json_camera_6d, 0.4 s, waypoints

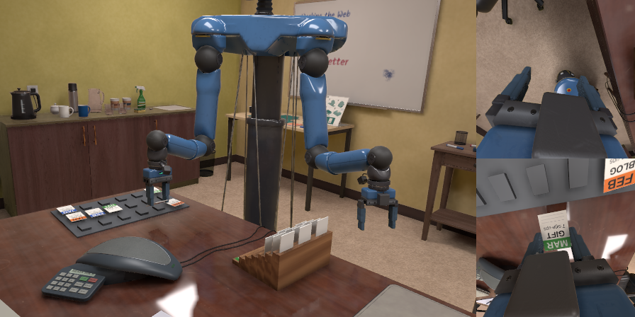R -295 155 1408, -2 98 19, 73 -11 68, 53. L 453 217 1248, 1 99 16, -99 3 -10, 94. Base. Camera 598, 3 -97 -25
{"right": {"position": [-0.295, 0.155, 1.408], "rotation": [-0.687, -0.147, 0.712, 0.726, -0.114, 0.678], "gripper": 0.053}, "left": {"position": [0.453, 0.217, 1.248], "rotation": [0.105, 0.161, -0.981, -0.994, 0.030, -0.101], "gripper": 0.094}, "base": [0.000, 0.000, 0.000]}

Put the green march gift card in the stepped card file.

{"right": {"position": [-0.175, 0.161, 1.302], "rotation": [-0.654, 0.197, 0.730, 0.730, -0.089, 0.678], "gripper": 0.049}, "left": {"position": [0.453, 0.217, 1.248], "rotation": [0.105, 0.161, -0.981, -0.994, 0.030, -0.101], "gripper": 0.094}, "base": [0.000, 0.000, 0.000]}
